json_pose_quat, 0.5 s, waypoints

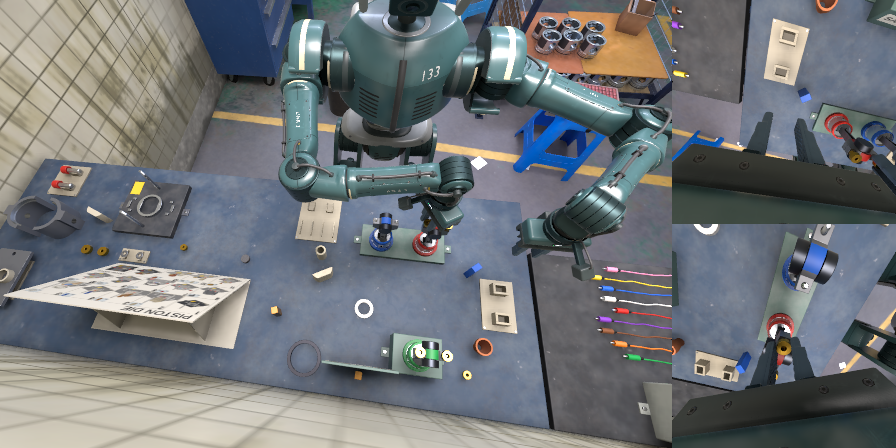R 351 112 998, 0 0 -100, -86 -51 0, 20. L 420 322 1033, -1 1 -100, -1 -100 -1, 32. Base. Camera 692 -55 1697, -41 -8 -91, -12 99 -4
{"right": {"position": [0.351, 0.112, 0.998], "rotation": [0.001, 0.870, -0.493, -0.002], "gripper": 0.020}, "left": {"position": [0.420, 0.322, 1.033], "rotation": [0.006, -1.000, 0.005, 0.005], "gripper": 0.032}, "base": [0.000, 0.000, 0.000]}

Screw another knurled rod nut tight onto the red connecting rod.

{"right": {"position": [0.352, 0.112, 0.999], "rotation": [0.000, 0.838, -0.546, -0.001], "gripper": 0.015}}
